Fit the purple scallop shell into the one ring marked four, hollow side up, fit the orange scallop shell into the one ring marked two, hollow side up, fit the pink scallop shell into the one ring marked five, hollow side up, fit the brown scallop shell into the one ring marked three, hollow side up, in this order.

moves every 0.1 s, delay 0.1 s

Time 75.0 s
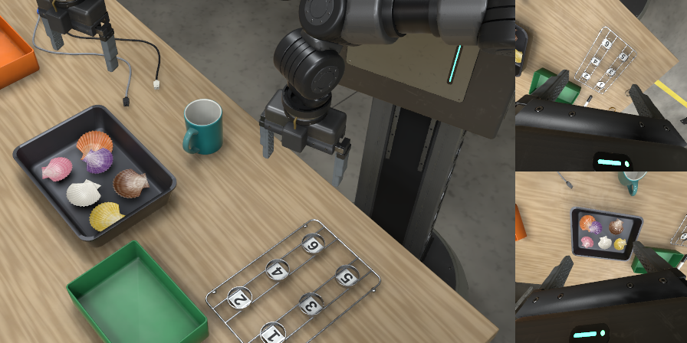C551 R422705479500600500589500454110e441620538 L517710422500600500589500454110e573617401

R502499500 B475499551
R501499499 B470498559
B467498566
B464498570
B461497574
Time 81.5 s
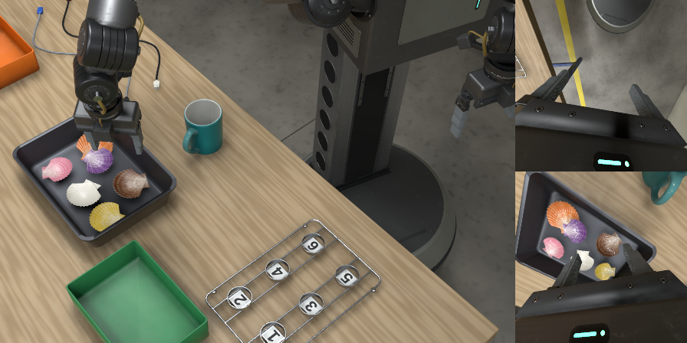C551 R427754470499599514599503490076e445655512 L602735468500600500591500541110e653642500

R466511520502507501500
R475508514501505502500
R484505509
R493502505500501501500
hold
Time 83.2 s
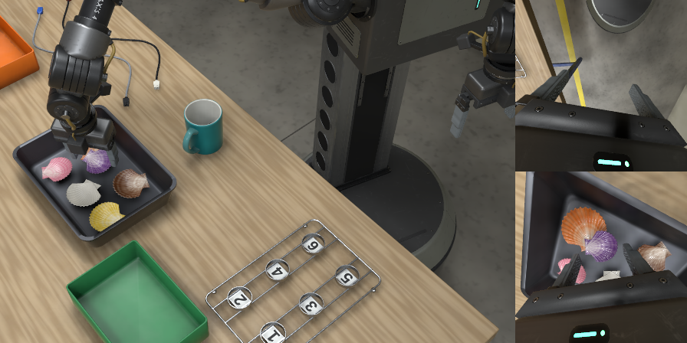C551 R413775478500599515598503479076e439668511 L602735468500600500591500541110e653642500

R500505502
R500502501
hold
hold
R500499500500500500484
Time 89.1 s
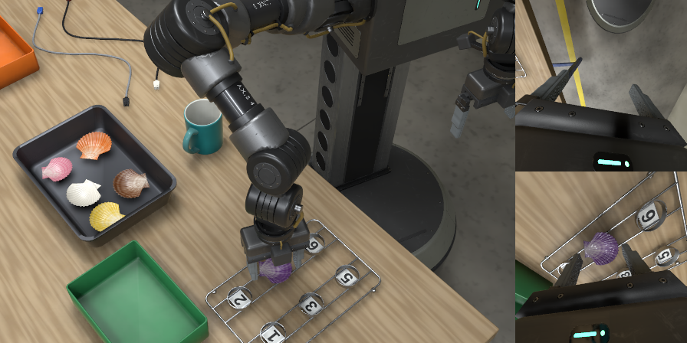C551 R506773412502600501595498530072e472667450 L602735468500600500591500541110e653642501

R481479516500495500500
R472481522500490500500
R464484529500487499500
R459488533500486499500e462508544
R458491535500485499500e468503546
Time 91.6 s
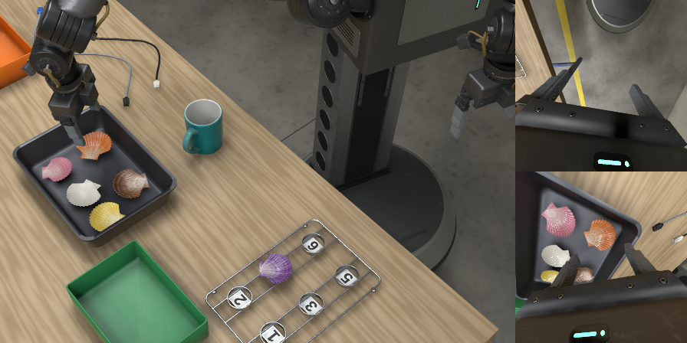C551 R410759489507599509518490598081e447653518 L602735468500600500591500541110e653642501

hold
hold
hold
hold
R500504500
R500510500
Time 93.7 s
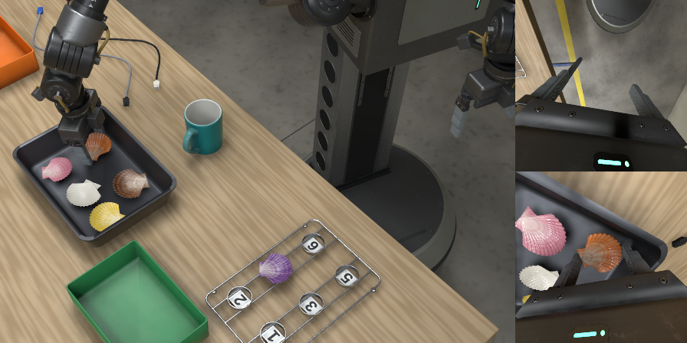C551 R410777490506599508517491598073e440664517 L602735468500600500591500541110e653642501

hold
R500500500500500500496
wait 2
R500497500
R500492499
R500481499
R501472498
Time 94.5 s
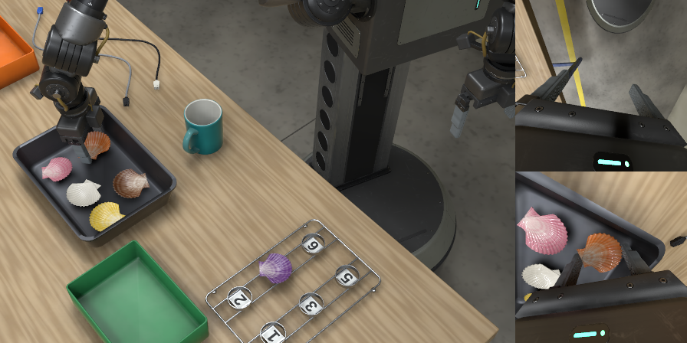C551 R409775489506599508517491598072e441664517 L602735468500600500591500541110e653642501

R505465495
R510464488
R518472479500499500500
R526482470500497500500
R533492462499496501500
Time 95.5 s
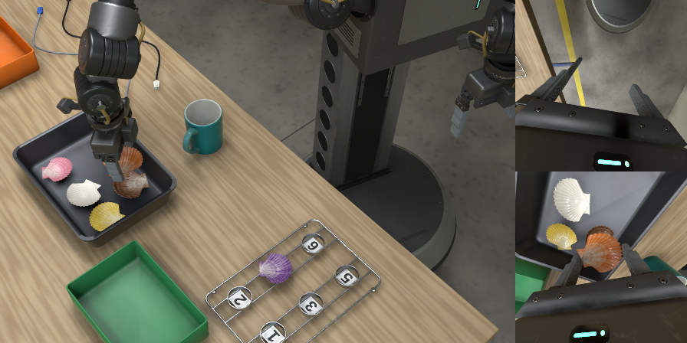C551 R434759462503600507509492599072e448652507 L602735468500600500591500542110e653642501

R539501455499496501500
R540501455499496501500
R540501455499496500500
R539503456498496500500
R538505455498496501500
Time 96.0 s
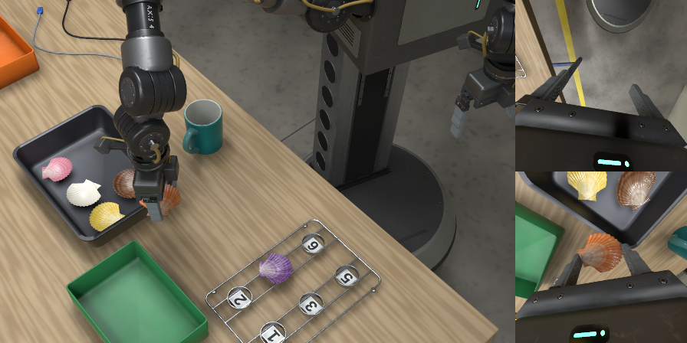C551 R454759439501600506503494600072e449657490 L602735468500600500591500541110e653642501

R538506455499496501500
R539507455499497501500e519511455
R539508455498497501500e525506456
R540508455498496501500e531502456
R539507456498496500500e536500457
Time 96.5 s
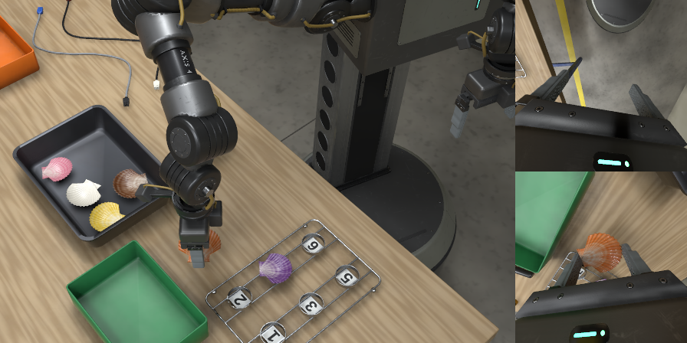C551 R472763419499600505497495600072e458663468 L602735468500600500591500541110e653642501

R536506459498496500500e536500462
R531505465498497500500
R522504475
R514502484499498500500
R506500492
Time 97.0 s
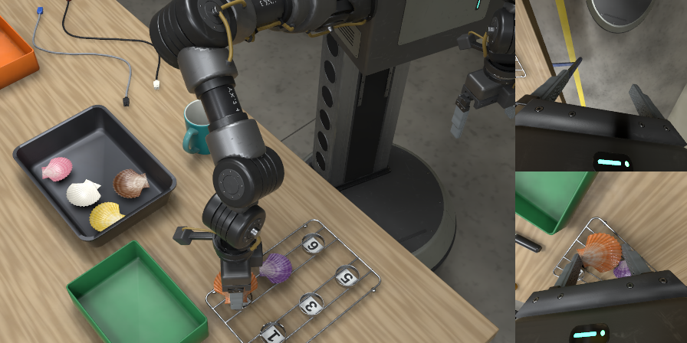C551 R489767400498600503492496600072e475664450 L602735468500600500591500541110e653642501

hold
hold
hold
hold
R500502500
R500505501
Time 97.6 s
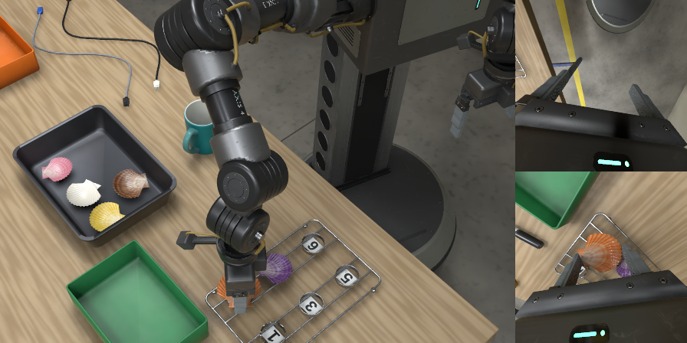C551 R490767398498600503491497600072e477664449 L602735468500600500591500541110e653642501

R500510501499500500500
R500512501
R500513500
R500511500
R500508500
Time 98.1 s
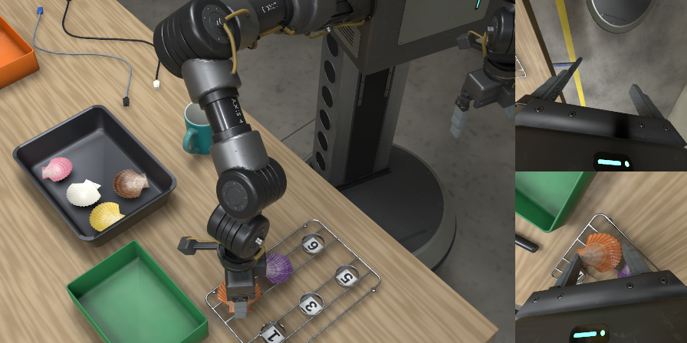C551 R490772398498600502491498600072e476666448 L602735468500600500591500541110e653642501

R500504501500500500510
R501501500500500500509
hold
hold
hold
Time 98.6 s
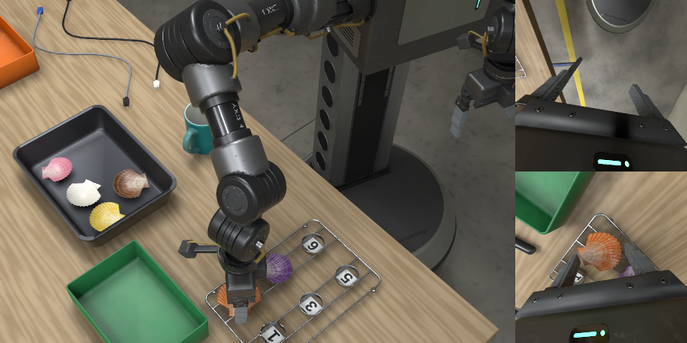C551 R490774398498600502491498600081e477668447 L602735468500600500591500541110e653642500

hold
R500495501
R499490501
R496484504
R490480508500499500494
R481477515500493500500
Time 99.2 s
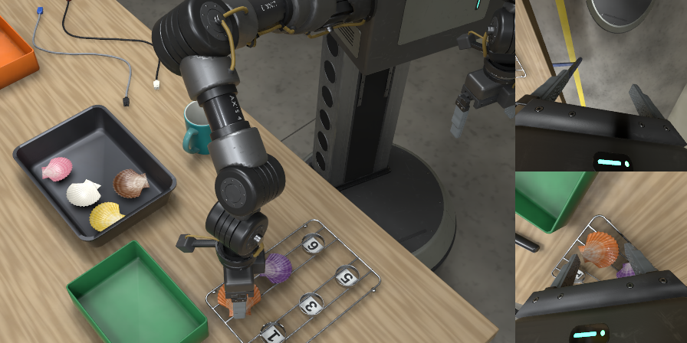C551 R489769399498600502491498600081e476666448 L602735468500600500591500541110e653642500

R473477522499486500500
R465481528499482500500
R460486532500482500500
R457490535500481500500
R458493535500481500500
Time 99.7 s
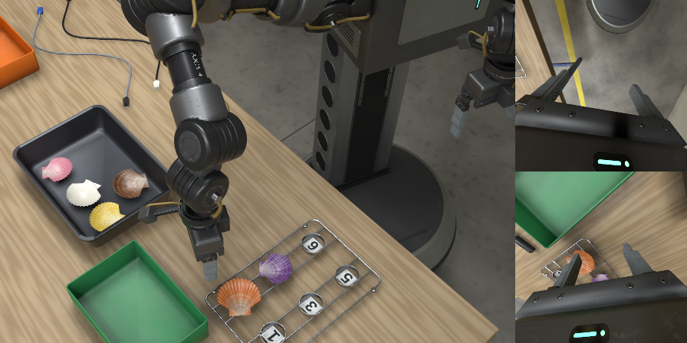C551 R473760412498600500466500594075e463660464 L602735468500600500591500541110e653642500

R457495535500481500500e481492538
R456497535500481500500e486489536
R455498536500481500500
R456499536500481500500
R456500536500480500500
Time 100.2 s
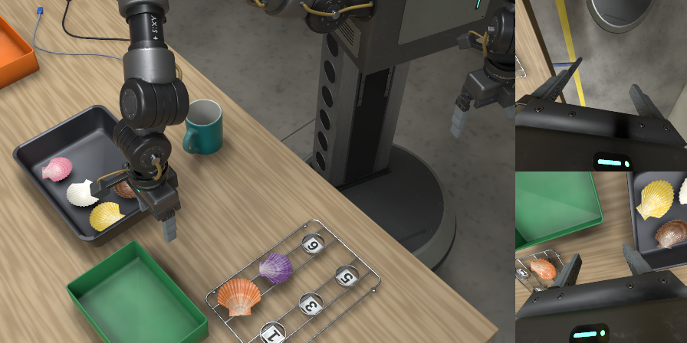C551 R450758429499600498436501577075e452657483 L602735468500600500591500542110e653642500

R456500536500480500500
R457500535500481500500
R457500535499481500500
R457501535500481499500
R456501535500481499500
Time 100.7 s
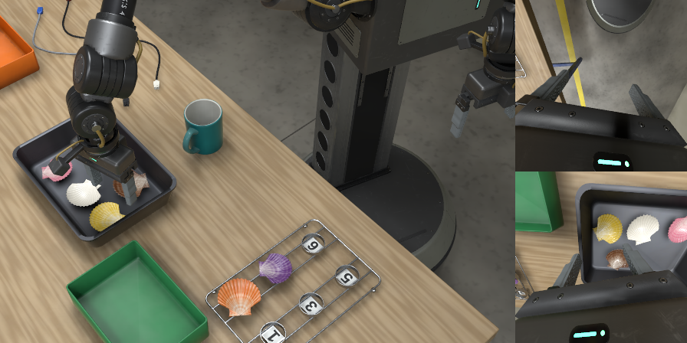C551 R428758447501600498414502550075e450653497 L602735468500600500591500541110e653642500

R456501535500481500500
R457500536500481500500
R457500536500481500500
R458500535500481499500
R462501531500483499500
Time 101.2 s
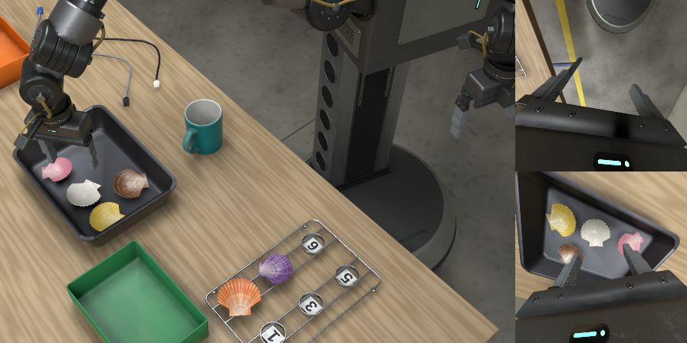C551 R405759465503600498402504519075e448653502 L602735468500600500591500541110e653642500

R468501525500486500500
R477501518500490500500
R487500512500493500500
R494499506
R498499502
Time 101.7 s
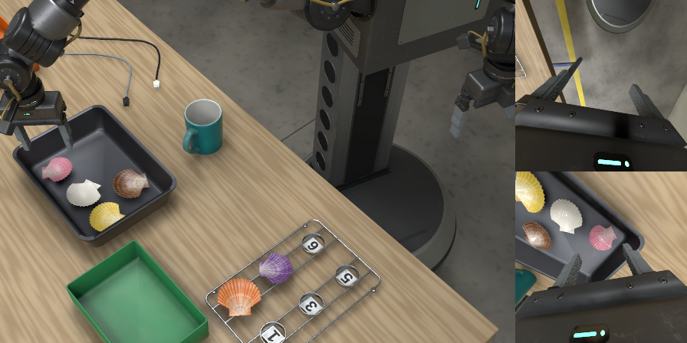C551 R393759475505600499400505499075e445658502 L602735468500600500591500541110e653642500

hold
hold
R500504500
R500510500500500501500
R500519500
R501526500
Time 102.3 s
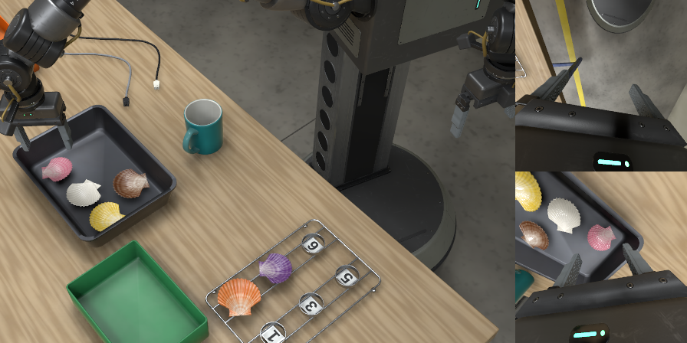C551 R392761475504600499400504499075e445659502 L602735468500600500591500541110e653642500

R501531500
R501530499499500501500
R501525499
R501518500
R501511500
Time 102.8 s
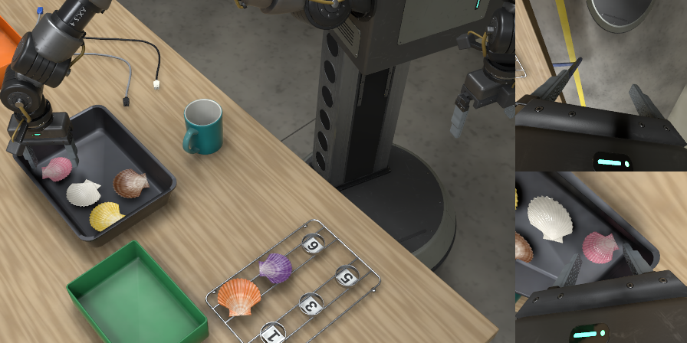C551 R393775475504600498400504499075e441667502 L602735468500600500591500541110e653642500

R500506500
hold
hold
hold
R501499501500500500489
hold
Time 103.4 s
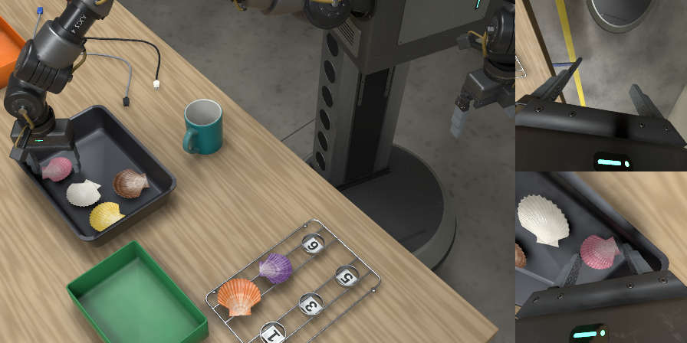C551 R393778475503600498400503499075e440670501 L602735468500600500591500541110e653642500

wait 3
R500500500500500500496
hold
hold
R500496500
R500492500
R500481500
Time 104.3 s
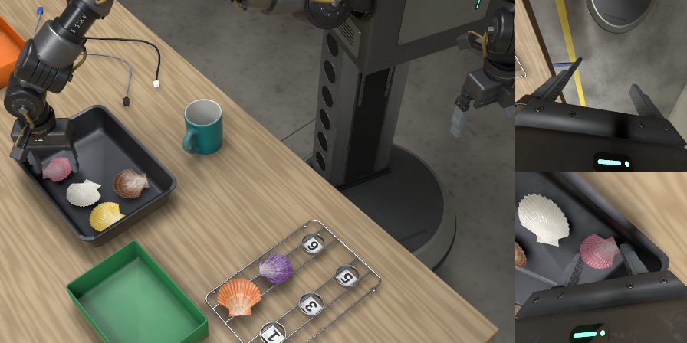C551 R393778475503600498400503499067e440669501 L602735468500600500591500541110e653642500

R501471500
R505463498
R513463495
R525470490
R536480484501500500500
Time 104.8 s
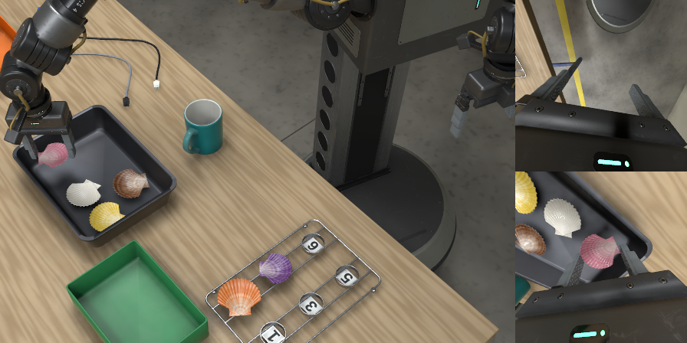C551 R395764474503600498400503499067e445659503 L602735468500600500591500541110e653642500

R546490480
R552496476
R554500476500500501500e510486500
R554500476
R555501475
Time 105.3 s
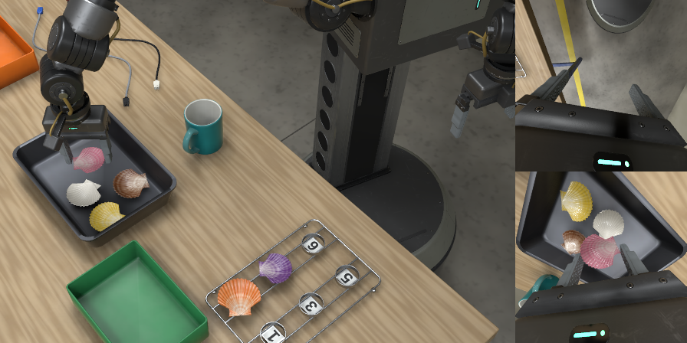C551 R415759465502600499400502499067e452647502 L602735468500600500591500542110e653642500

R555500475500500500500
R555501475
R555500475501500500500
R555501476501500500500
R555501476
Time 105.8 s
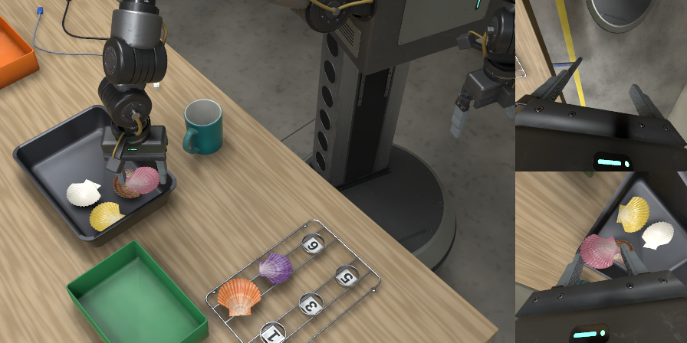C551 R446759452500600500400500499067e456644497 L602735468500600500591500542110e653642500

R554502476500500501500
R554503475
R555505475
R554505476500500500500e518505462
R555506476e524504459
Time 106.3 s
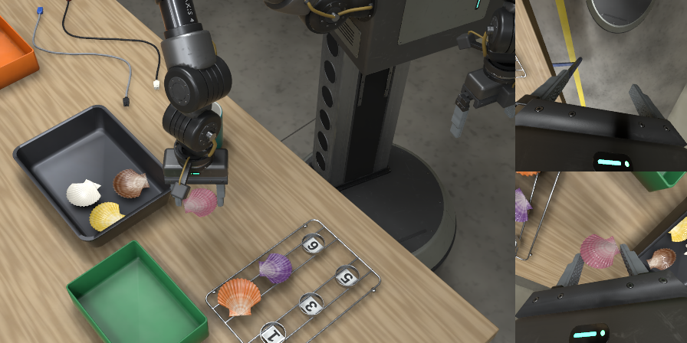C551 R471760441499600500400499499067e461646482 L602735468500600500591500541110e653642500

R555506475500499500500
R555505475500499500500
R554505475500500501500
R555506475e535509461
R555506475500500500500e531515464
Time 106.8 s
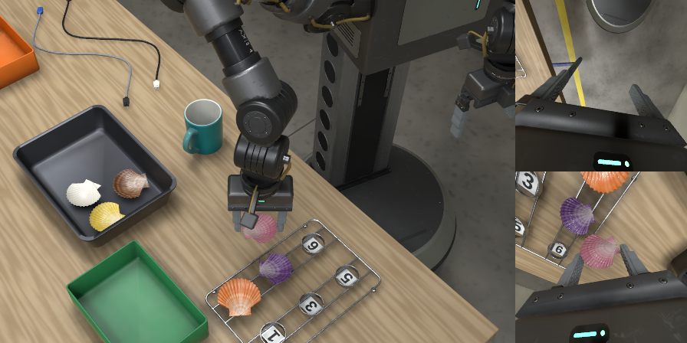C551 R501763427497600501400497499067e477647460 L602735468500600500591500541110e653642501

R555506475e526520467
R553506476500500500500e527523468
R548505478e528520472
R542504481e528516477
R531503487e520514484
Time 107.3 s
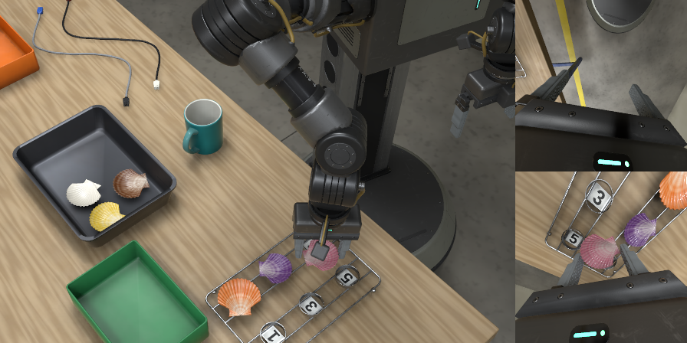C551 R526767417496600502400496499067e493657443 L602735468500600500591500541110e653642501

R520502492500500500500e513509490
R509501496e506504496
hold
hold
hold
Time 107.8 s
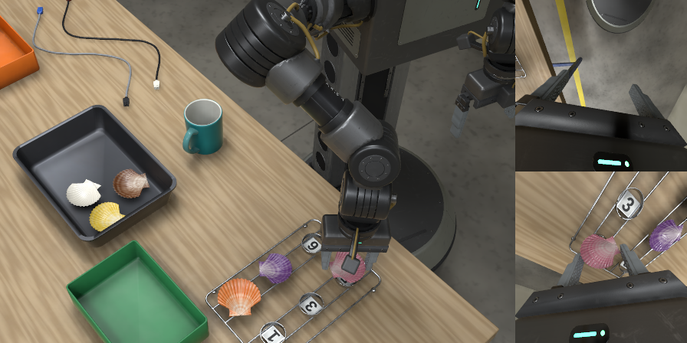C551 R538768411496600502400496499067e500661439 L602735468500600500591500541110e653642501

hold
R500503501
R500506501
R500510501499500501500
R500512500
R500512500
